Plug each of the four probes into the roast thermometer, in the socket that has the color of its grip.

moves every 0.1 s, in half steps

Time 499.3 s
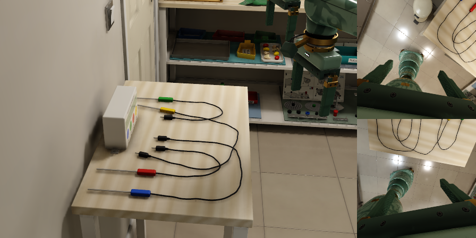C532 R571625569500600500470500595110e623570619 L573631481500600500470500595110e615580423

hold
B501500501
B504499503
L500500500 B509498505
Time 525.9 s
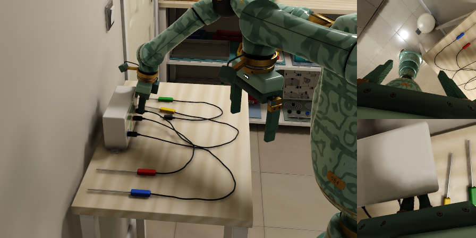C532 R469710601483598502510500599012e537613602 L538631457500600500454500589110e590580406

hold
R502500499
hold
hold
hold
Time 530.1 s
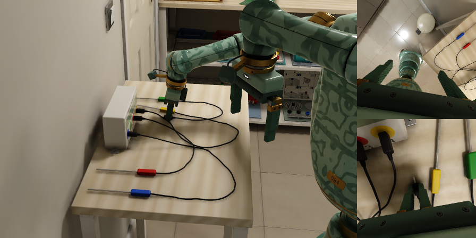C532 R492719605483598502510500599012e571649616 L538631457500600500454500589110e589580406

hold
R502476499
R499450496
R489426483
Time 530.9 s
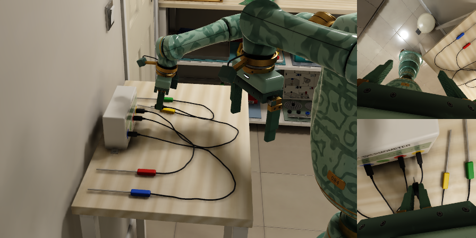C532 R484702592483599502510499599012e561635617 L538631457500600500454500589110e590580406

R469496444e423380472
R475500449498502501500e417362455
R471514450
R462534444
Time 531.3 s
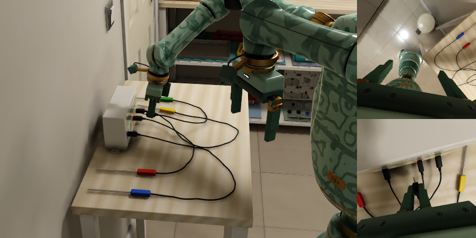C532 R477704581483599503511499599012e543610607 L538631457500600500454500589110e589580406

R461542456
R469538480498498501500
R482524495
hold
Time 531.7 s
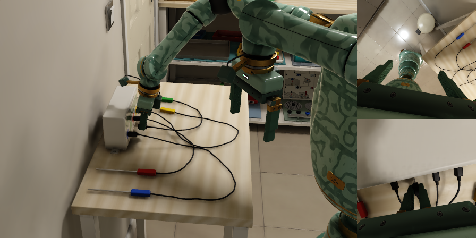C532 R472711577483599502511500599012e533609596 L538631457500600500454500589110e589580406

hold
hold
hold
R498498501
R494498502
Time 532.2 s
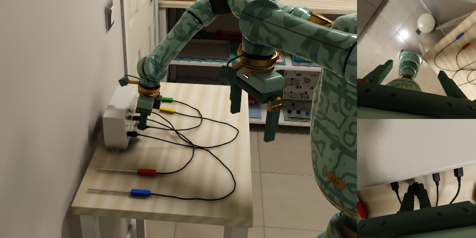C532 R471710577483599502511500599012e533610596 L538631457500600500454500589110e589580406

R491498501501500502500
R489498502
R489498502
R489500502
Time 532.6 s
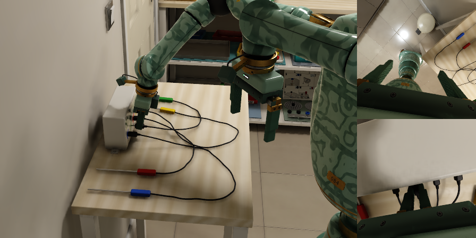C532 R469710577482598502511500599012e532610595 L538631457500600500454500589110e589580406

R490500499
R488498501
R487498502
R487498502e493500490
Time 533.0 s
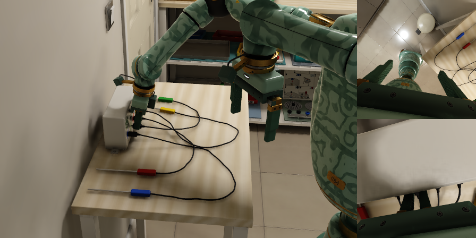C532 R467710577483598502511499599012e530611593 L538631457500600500454500589110e589580406

R487498502e491498487
R484500501499500503500e491498487
R481500501e492500488
hold
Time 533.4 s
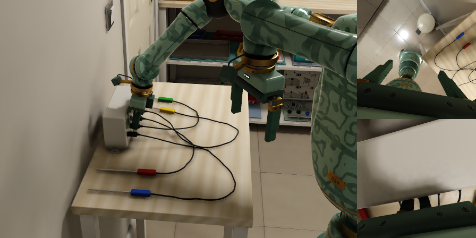C532 R466710577483599502511500599012e529610591 L538631457500600500454500589110e589581406

hold
R487498502
hold
hold
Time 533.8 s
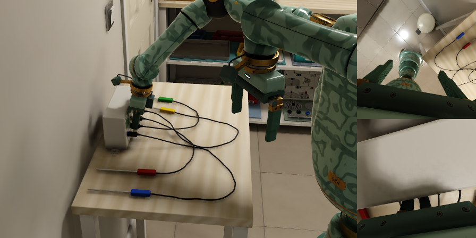C532 R466710577483599502511500599012e529610591 L538631457500600500454500589110e590581406

R491498501
R501498502
R504498499
hold
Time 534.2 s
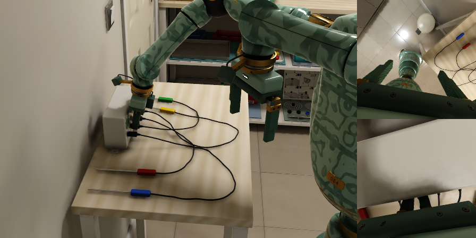C532 R466711577482598502511500599012e529610592 L537631457500600500454500589110e589581406

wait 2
R504498499
hold
R504498499500500500516
R503498501
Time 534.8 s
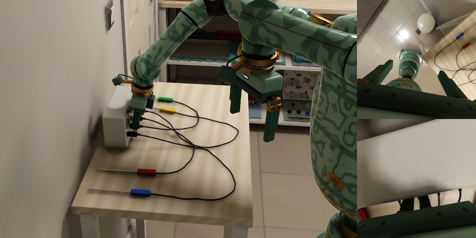C532 R466711577482598502511500599026e529610592 L538631457500600500454500589110e589581406

hold
hold
R500500500
R503486501
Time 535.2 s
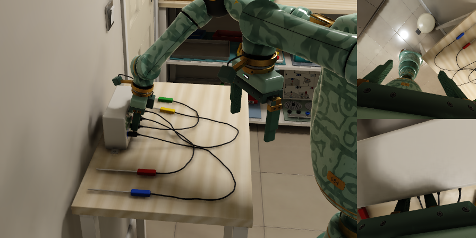C532 R466710577482598502511500599028e529610592 L538631457500600500454500589110e590581406

R509466499
R521444498
R531428499500500500510
R542422498
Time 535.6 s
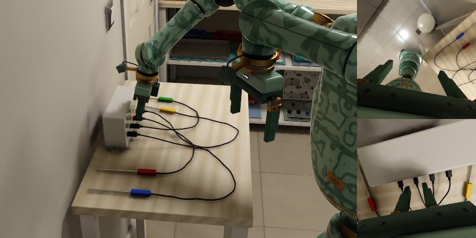C532 R471697577481598502510500599038e535604598 L538631457500600500454500589110e589581406

R548424496501500497521
R550432495
R548444496502500499511
R540456499
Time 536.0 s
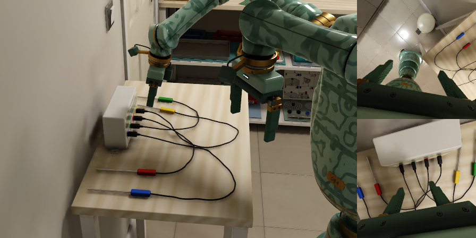C532 R481684576482598502510500600060e546599607 L538631457500600500454500589110e589581406

R531470499
R519482499
hold
R503498501
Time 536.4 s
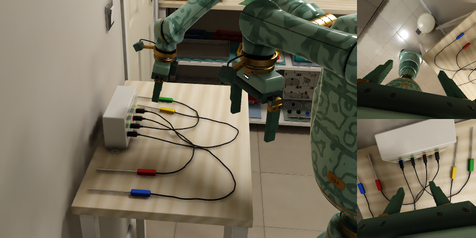C532 R484681576482598502510500599060e550595608 L538631457500600500454500589110e589581406

hold
hold
hold
hold
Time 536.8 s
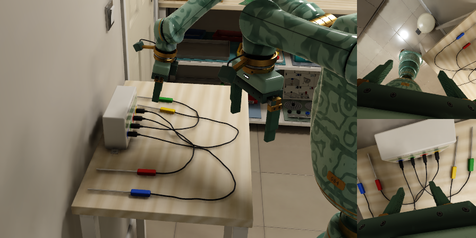C532 R484681576482598502510500599060e550595608 L538631457500600500454500589110e589581406

R500498500
hold
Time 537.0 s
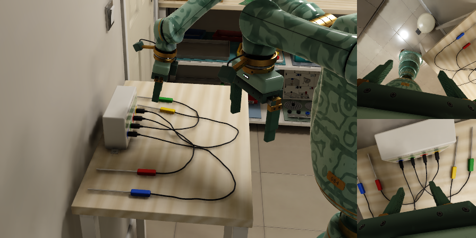C532 R484681576482598502510500599060e550595608 L538631457500600500454500589110e589581406

hold
hold
hold
hold
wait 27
done
